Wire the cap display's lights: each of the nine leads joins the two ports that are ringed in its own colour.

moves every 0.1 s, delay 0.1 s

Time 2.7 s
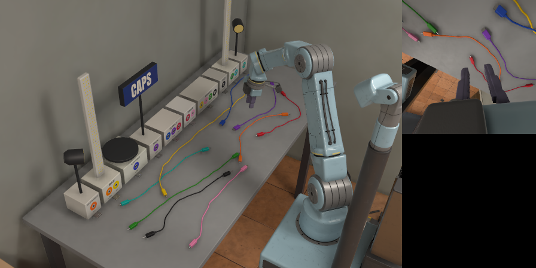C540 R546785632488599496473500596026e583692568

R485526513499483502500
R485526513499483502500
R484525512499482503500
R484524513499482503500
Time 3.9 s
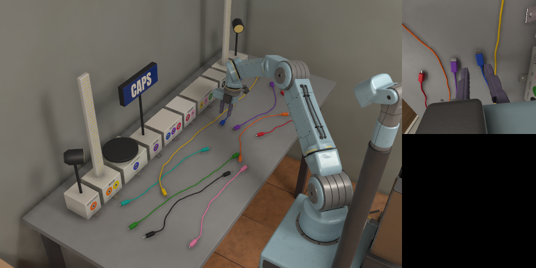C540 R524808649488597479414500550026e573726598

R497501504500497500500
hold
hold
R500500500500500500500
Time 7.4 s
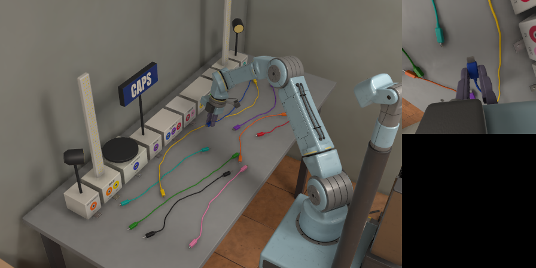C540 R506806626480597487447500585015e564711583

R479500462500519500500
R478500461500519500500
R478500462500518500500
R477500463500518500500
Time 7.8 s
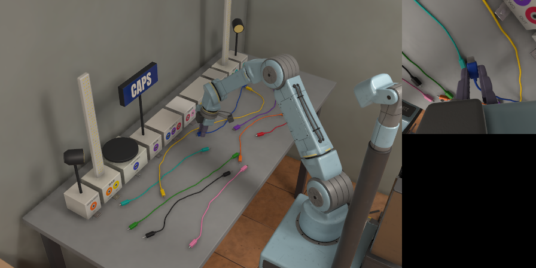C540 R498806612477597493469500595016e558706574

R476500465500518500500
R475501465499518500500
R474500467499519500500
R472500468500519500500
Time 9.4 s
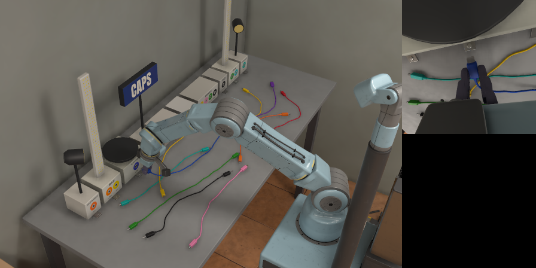C540 R446813569480597513552500585016e517720530

hold
hold
hold
hold
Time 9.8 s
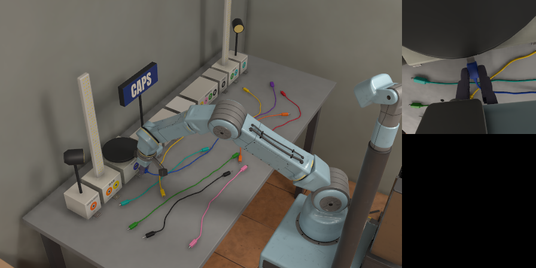C540 R445813569480597513552500585016e517720530

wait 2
R500500501500501500500
R499499502
R498499502
R497500502
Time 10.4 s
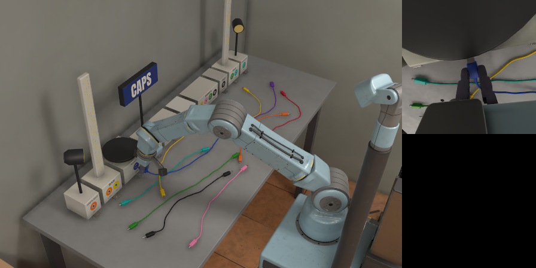C540 R445813570480597513553500585016e517720530

R497500502
R497500502
R497500502
R496500502
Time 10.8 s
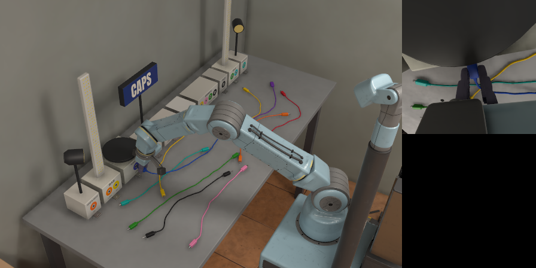C540 R444813570480597513553500585016e516721531

R496500503
R497500503
R497499502
R495500503
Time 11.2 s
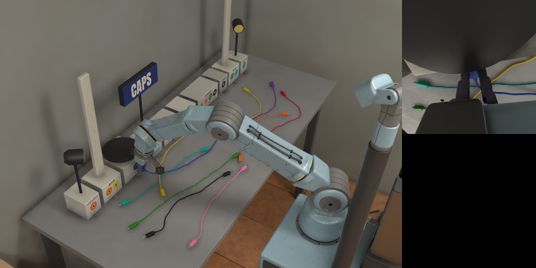C540 R442813571480597513553500585016e515723531

R494500504500500501500
R493500504
R493500504
R492500505
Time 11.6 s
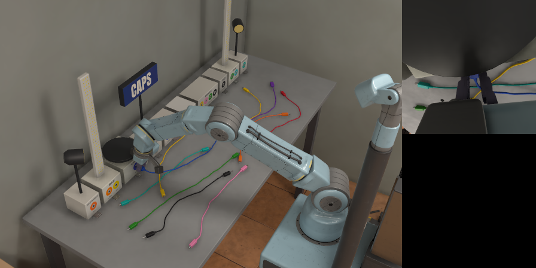C540 R442813572481597512554500584016e515724532

R491500505
hold
hold
hold
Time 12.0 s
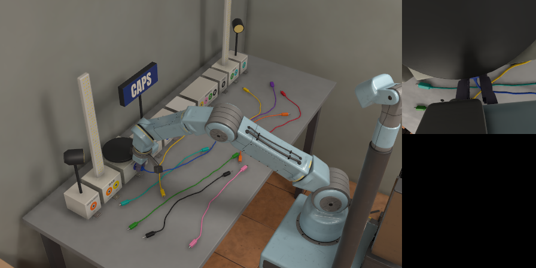C540 R441813572482598512554500584015e514725532

hold
R493500504
R493500504
R493500505
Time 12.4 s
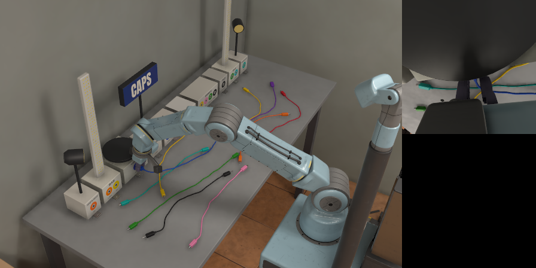C540 R441813572481597512554500584015e514725532

R493500505
R493500504
R493500504
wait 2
R497500502501499501500
R500500500500500500500
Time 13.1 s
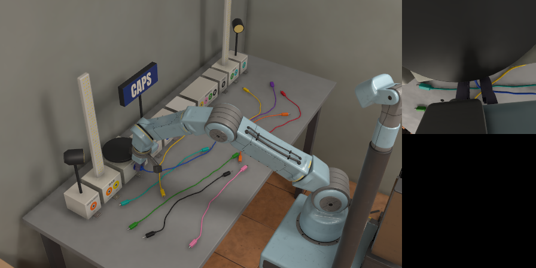C540 R441813572481598512554500584015e514725533

R501500500
hold
hold
R501500500500500500510
R501500500500500500507
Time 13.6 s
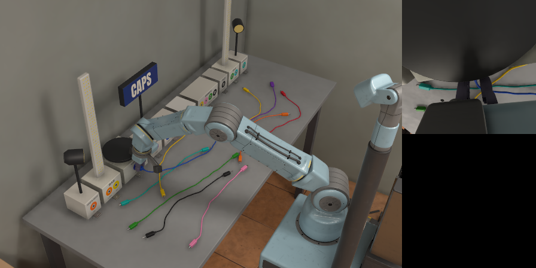C540 R441813572481597512554500584015e514725533

hold
hold
hold
hold
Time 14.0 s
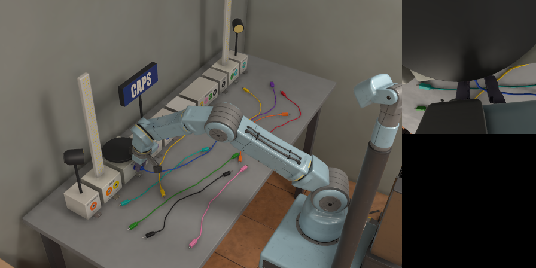C540 R441813572481597512554500584023e514725533

R504492497500502500500
R509484494500505500500
R516479494500510500500
R522482497500514500500
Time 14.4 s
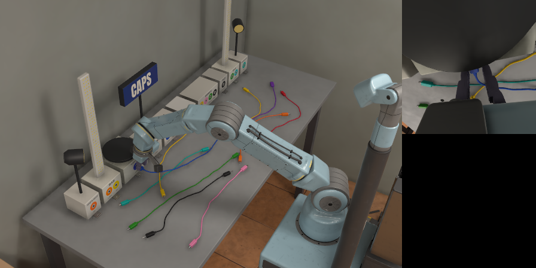C540 R443810571481597512557500582023e516722531

R529488510500517500500
R533494524500518500500
R535500535500518499500
R535501539500517500500
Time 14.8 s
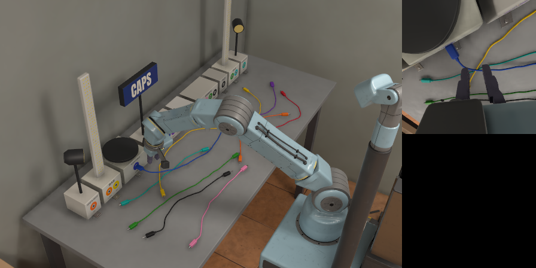C540 R456804577485597517577501564023e522713529

R536503541500518500500
R536503541500518500500
R535502540500518500500
R536502541500518500500
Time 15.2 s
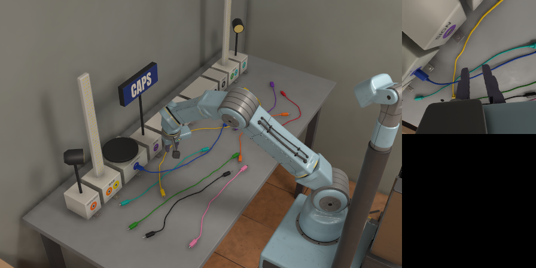C540 R470805592489597520590501544023e525711534

R535503540500517499500e502503515
R535502540500517499500e501505516
R535502540500518500500
R537502541501518500500
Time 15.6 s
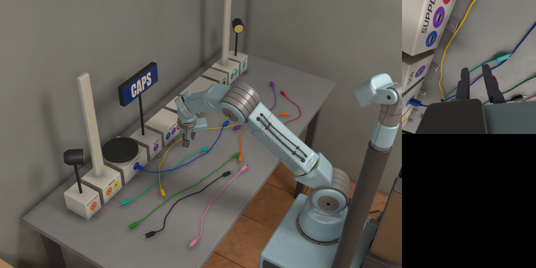C540 R485806610496597522598500519023e526712541

R536503540500518500500
R535503540500518500500
R535503540500518500500
R535504538500517500500
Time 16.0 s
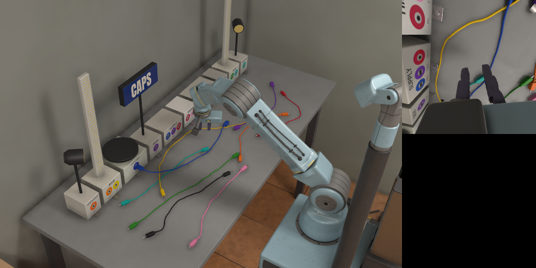C540 R501807628502597523600500491023e528715551

R533505537501517500500
R531507534500517499500
R525507527500515499500
R520507522500512500500
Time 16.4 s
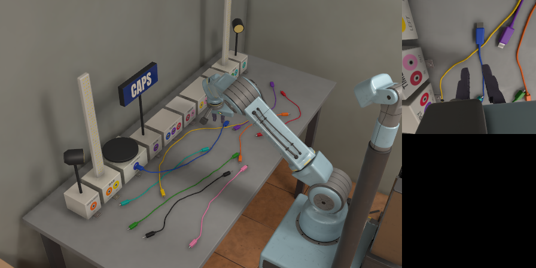C540 R517810645509597522593500463023e529723564

R513505515500508500500
R510504511501505500500
R505502504501503500500
hold
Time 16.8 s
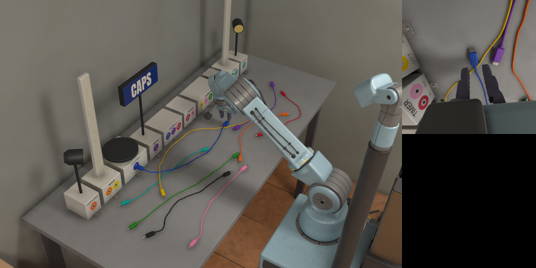C540 R523812651511597521588500452023e530726568

R499500500
hold
R500500500
hold
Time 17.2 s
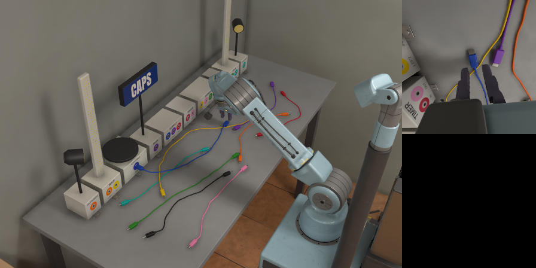C540 R523812651512597521588500452023e530726568

hold
R500506501499500500503
R500512501498500501500
R500517502
R499517501499499501500
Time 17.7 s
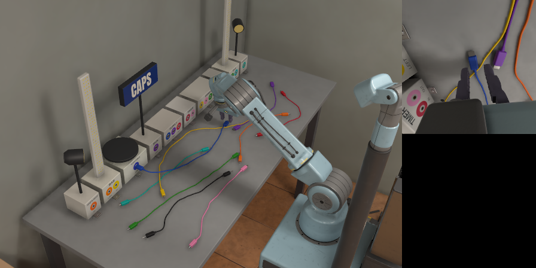C540 R523815652511597520588500452026e530727569

R499515501
R500509501
R500505500
hold
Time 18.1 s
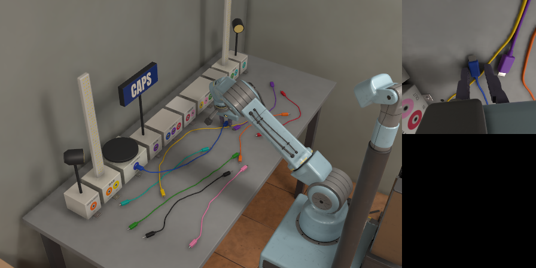C540 R523820652510598519588500453026e530730572

hold
R500501500499500500474
hold
hold
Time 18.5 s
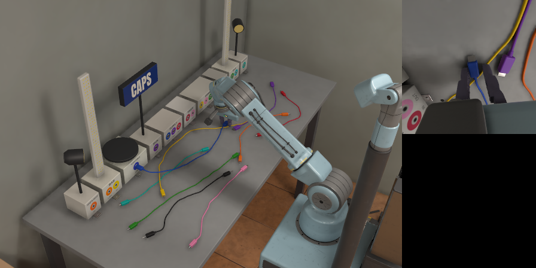C540 R523820652510598518588500453019e530731572

hold
hold
hold
hold
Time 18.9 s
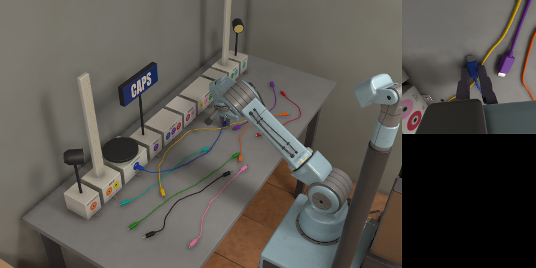C540 R523820652510598518588500453015e530731572

hold
R498492498500499500500
R496484496501497500500
R493482493501491500500
R489486491500486500500
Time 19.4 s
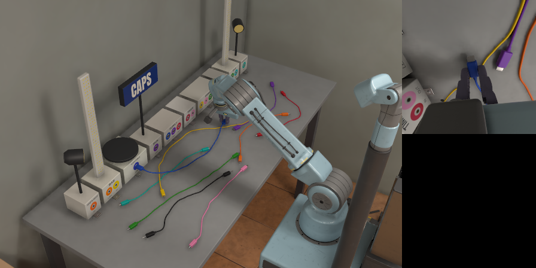C540 R521815650509598520591500459015e531726569

R487489488500483500500
R486488487501482500500
R485488487500482500500
R485489488500482500500
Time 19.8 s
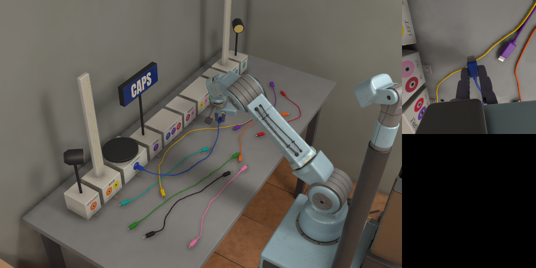C540 R516811645504598522598500480015e532721566

R485490488500482500500
R485490487501482500500e503489491
R484492486501481500500
R483494485500482500500
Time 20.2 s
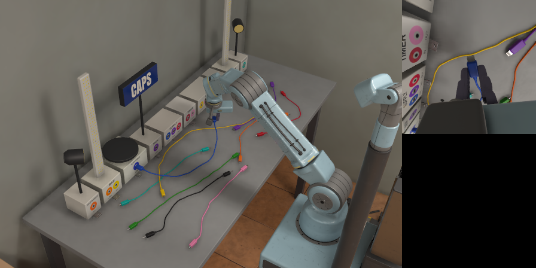C540 R509807640498597522600500508015e535716563

R484497485500482500500
R483498484500482500500
R482498484500482500500
R482499485500482500500
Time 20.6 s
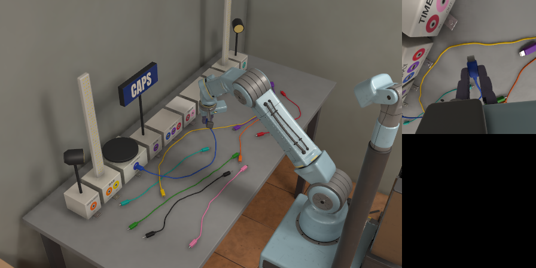C540 R502805633492597521594500535015e536712561

R483499485500482501500
R483498484501482501500
R482498483501482500500
R481499483500482500500
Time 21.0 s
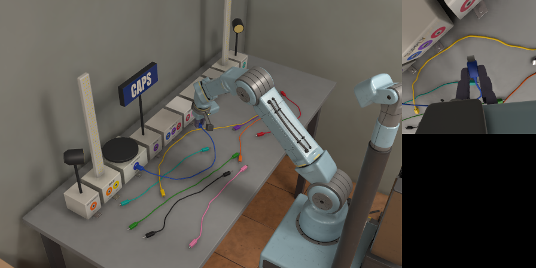C540 R493805625486597518578500562015e538710560

R482499484500481500500
R482499484500482500500
R476502482500484501500
R471507483500487501500
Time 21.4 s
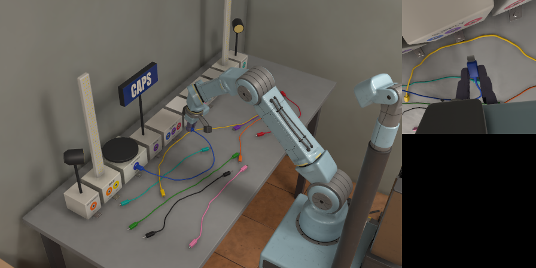C540 R485804619481597514561500579015e539709560

R470512487500492500500
R474515490
R483515494
R492513498
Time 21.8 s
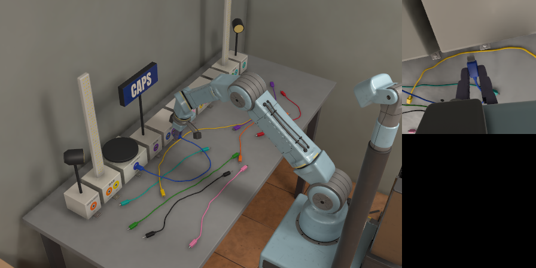C540 R474810613480597512553500585015e533715559

R498508500
hold
hold
hold
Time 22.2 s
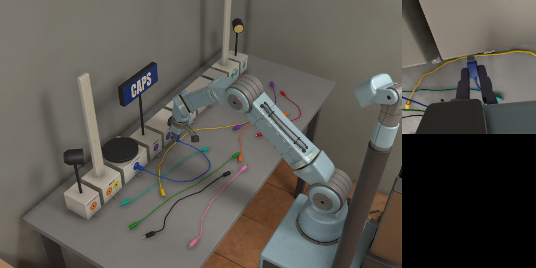C540 R473813613480597512553500585015e531717560

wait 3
R499500500
R497500501
R496500502
R496500502
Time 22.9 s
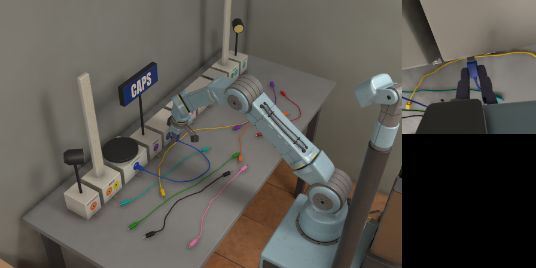C540 R471813614480597512553500585015e531718560

R497500502
R497500502
R496500502
R496500502
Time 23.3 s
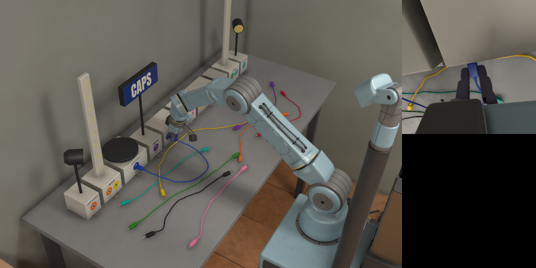C540 R470812615480597512553500585015e530719560

R496500502
R496500503
R495500503
R494500504501499501500
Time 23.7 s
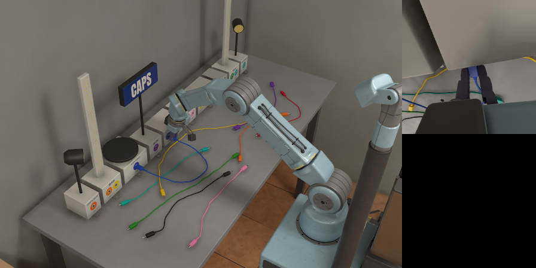C540 R469812615481597512553500585015e529720561

R493500504
R492500505
R491500505
R491500505
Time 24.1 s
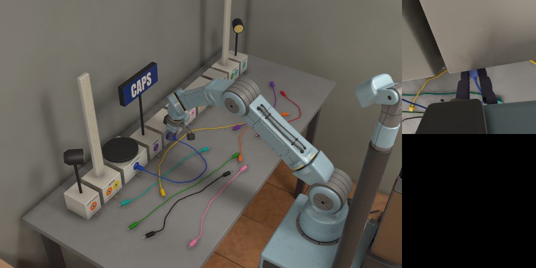C540 R468812616481598511553500585015e529721561

R492500505
hold
hold
R496500502501500501500
R500500500500500500500
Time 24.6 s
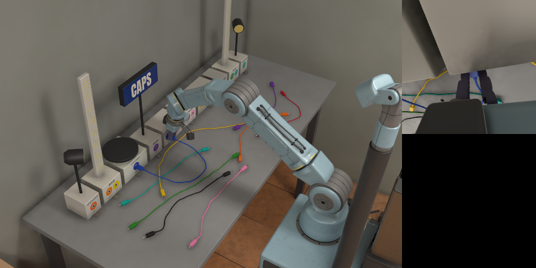C540 R468812616482598511553500585015e528722561

R500500499
hold
hold
R501500499500500500510
R501500499500500500507
